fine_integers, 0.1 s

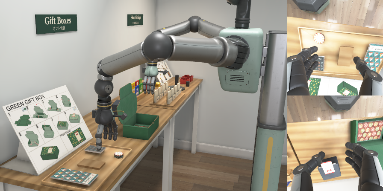R 548 -211 960, 1 8 -100, 0 100 8, 54, tips 0 -37 145, 23 35 147, 0 35 146, -23 35 147. L 546 409 879, -1 0 -100, -4 100 0, 95, tips 0 60 145, 23 -54 147, 0 -53 147, -23 -54 147. Base. Camera -15 1545 1408, 32 -91 -25, -94 -33 2
54826,-21135,96019,-22,31284,1263,5433,0,-3668,14481,2303,3530,14664,0,3535,14646,-2303,3516,14666,54624,40922,87895,676,-31348,16,9503,0,5957,14535,2303,-5370,14669,0,-5316,14671,-2303,-5379,14678,0,0,0

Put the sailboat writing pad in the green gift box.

54850,-21123,96049,-22,31284,1267,5535,0,-3708,14437,2303,3586,14662,0,3643,14614,-2303,3510,14657,55855,46692,87870,683,-31377,-70,8912,0,5357,14535,2303,-5246,14671,0,-5193,14672,-2303,-5179,14678,-3,0,2
